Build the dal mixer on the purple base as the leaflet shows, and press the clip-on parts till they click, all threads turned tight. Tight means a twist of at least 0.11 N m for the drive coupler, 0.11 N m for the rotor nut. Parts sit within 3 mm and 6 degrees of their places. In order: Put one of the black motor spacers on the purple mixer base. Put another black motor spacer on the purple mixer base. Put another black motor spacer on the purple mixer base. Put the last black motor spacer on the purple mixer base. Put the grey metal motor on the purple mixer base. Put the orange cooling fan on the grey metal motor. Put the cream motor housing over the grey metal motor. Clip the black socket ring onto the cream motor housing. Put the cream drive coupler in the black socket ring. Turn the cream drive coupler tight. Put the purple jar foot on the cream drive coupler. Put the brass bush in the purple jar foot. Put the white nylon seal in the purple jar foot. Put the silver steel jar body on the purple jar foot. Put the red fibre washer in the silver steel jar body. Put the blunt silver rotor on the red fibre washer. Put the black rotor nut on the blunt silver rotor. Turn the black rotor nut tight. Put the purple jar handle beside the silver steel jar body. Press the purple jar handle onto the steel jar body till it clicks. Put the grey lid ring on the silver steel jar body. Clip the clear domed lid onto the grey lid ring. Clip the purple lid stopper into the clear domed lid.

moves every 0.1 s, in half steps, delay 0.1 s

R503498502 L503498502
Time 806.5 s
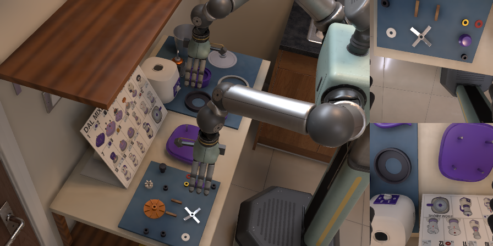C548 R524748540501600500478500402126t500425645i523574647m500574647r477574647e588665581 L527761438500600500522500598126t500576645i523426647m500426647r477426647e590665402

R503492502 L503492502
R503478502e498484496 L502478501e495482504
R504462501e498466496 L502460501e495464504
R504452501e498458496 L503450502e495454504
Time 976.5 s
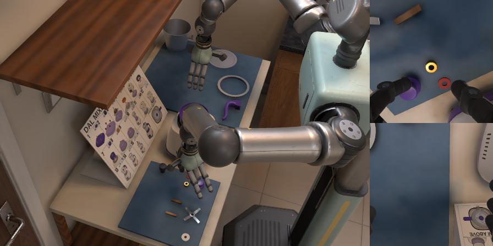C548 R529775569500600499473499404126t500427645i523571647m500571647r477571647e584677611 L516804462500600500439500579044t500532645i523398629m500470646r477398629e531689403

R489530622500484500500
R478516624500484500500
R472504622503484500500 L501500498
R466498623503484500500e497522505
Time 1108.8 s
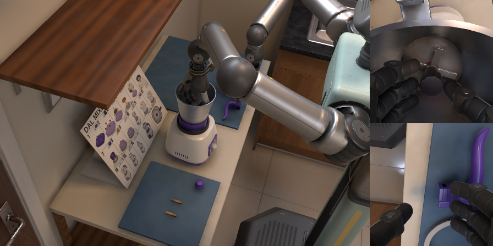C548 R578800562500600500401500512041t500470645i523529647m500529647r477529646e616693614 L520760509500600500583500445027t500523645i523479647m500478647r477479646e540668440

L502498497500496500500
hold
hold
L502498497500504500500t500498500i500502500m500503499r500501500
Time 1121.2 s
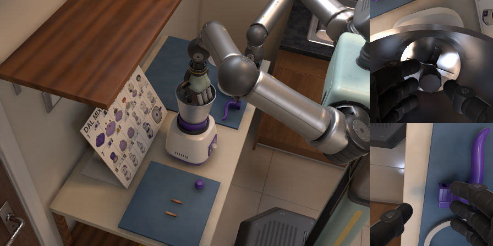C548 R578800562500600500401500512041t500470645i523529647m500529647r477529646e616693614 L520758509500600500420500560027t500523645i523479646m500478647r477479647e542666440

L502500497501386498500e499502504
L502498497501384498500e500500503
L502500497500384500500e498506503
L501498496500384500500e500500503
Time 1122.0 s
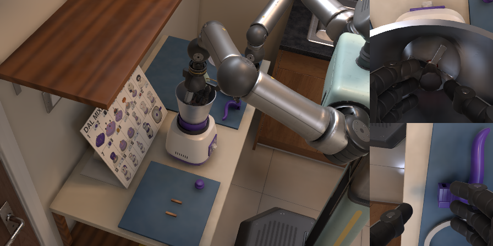C548 R578800562500600500401500512041t500470645i523529647m500529647r477529646e616693614 L520759509500600500454500411027t500523645i523479646m500478647r477479647e541666440

L502508497500386500500
L504512498500384500500e495512504
L504510498500392500500e496508502
L502504497500434500500e497508500
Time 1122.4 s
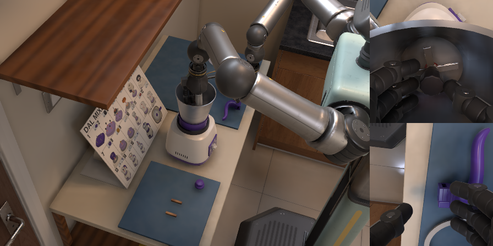C548 R578800562500600500401500512041t500470645i523529647m500529647r477529646e616693614 L520761509500600500536500407027t500523645i523479646m500478647r477479647e541668440

L502500497502476501500
hold
L502498497500500500500
hold
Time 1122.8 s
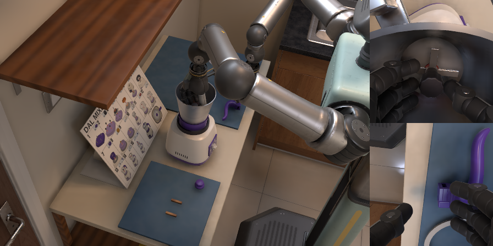C548 R578800562500600500401500512041t500470645i523529647m500529647r477529646e616693614 L520761509500600500554500416027t500523645i523479646m500478647r477479647e540668440

Lt500498500i500501500m500503499r500502500
Lt500495500i500504500m500506499r500505500
L502498497500502500500m500506500r500505500
L503498495500504500500t500501500i500504500m500499500r500505500
L502500494t500501500i500504501m500500499r500504500
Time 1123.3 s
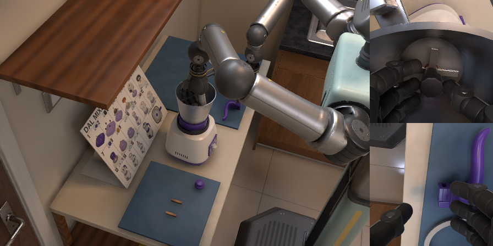C548 R578800562500600500401500512041t500470645i523529647m500529647r477529646e616693614 L520761509500600500554500416023t500521645i523482646m500480647r477483647e540668440

L502500494500504500500t500499499i500501500m500502499r500500499
L503500495500510500500t500489496i500503498m500508498r500504498
L502500494500540500500t500479492i500508497m500513497r500509497
L500500493500576500500t500474488i500511496m500517495r500512496
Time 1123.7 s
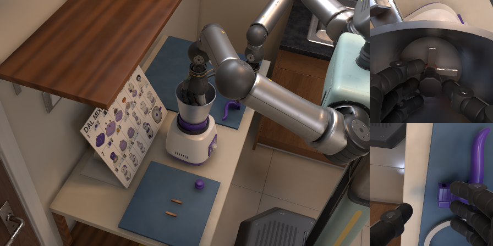C548 R578800562500600500401500512041t500470645i523529647m500529647r477529646e616693614 L521761509500600500546500411022t500519644i523485645m500479647r477486645e541668440

L501498496500594500500t500477489m500518494e511480508
L498498499500600500500i500506498m500522493r500506498
L498500499500602500500t500481491m500524492
L500500500500604500500t500482492i500501500e516478516
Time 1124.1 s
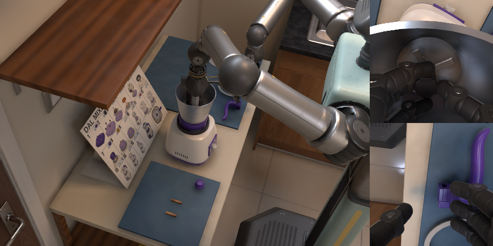C548 R578800562500600500401500512041t500470645i523529647m500529647r477529646e616693614 L520761508500600500478500402020t500514643i523495642m500476647r477497642e543664441

L500500500500602500500t500484493i500499501m500523493r500500501
L500498500500602500500t500485494m500522494r500499501
L500500500499602502500t500486494i500498501m500520494r500498501e519478521
L503500500499596502500t500487494m500518495e511490515
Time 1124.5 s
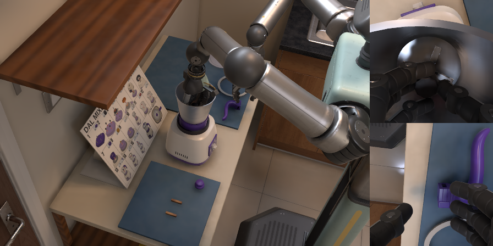C548 R578800562500600500401500512041t500470645i523529647m500529647r477529646e616693614 L519761509501600501417501445020t500515644i523495643m500477648r477497643e547658443

L501500498499562502500t500489496i500497501m500517496r500497501
L502500497500522500500t500490496i500497501m500517495r500497501
hold
Lt500490496m500518494
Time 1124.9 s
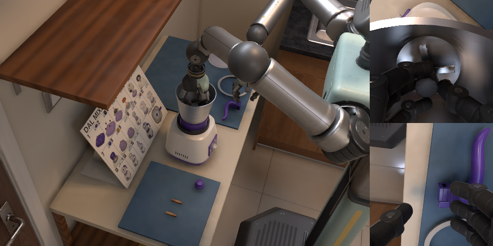C548 R578800562500600500401500512041t500470645i523529647m500529647r477529646e616693614 L519761509500600500402501479021t500515644i523493644m500477648r477495644e547658444

Lm500518495
L501504496
L501506496500502500500
L501508496500514500500
L502508497500528500500
